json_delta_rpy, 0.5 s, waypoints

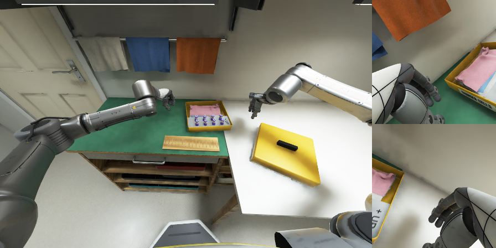R 616 -391 133, 1 0 -100, 94 -34 1, 37, tips 14 24 134, 25 78 135, 7 77 135, -11 78 131. L 724 47 119, 15 -18 -97, -90 38 -21, 24, tips 15 -31 135, 25 -70 136, 6 -71 135, -11 -71 132. Base. Head -4 45. Camera 137 -7 564, 70 -4 -72, -6 -100 0

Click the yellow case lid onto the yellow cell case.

{"right": {"position": {"x": -102.8, "y": -79.0, "z": -10.9}, "rotation": {"roll": 0.0, "pitch": 0.8, "yaw": -8.3}, "grip": 0.43, "thumb": {"thumb_x": -0.4, "thumb_y": -3.2, "thumb_z": 0.0}, "index": {"index_x": 0.0, "index_y": 3.1, "index_z": 0.0}, "middle": {"middle_x": 0.0, "middle_y": 3.3, "middle_z": 0.0}, "ring": {"ring_x": 0.0, "ring_y": 3.3, "ring_z": 0.0}}, "left": {"position": {"x": -48.0, "y": 85.2, "z": -17.7}, "rotation": {"roll": -0.8, "pitch": -2.3, "yaw": -14.5}, "thumb": {"thumb_x": 0.1, "thumb_y": 0.2, "thumb_z": 0.0}, "index": {"index_x": 0.0, "index_y": -0.2, "index_z": 0.0}, "middle": {"middle_x": 0.0, "middle_y": -0.4, "middle_z": 0.7}}, "base": {"forward": 0.1, "left": -0.1, "turn_left": 0.0}}
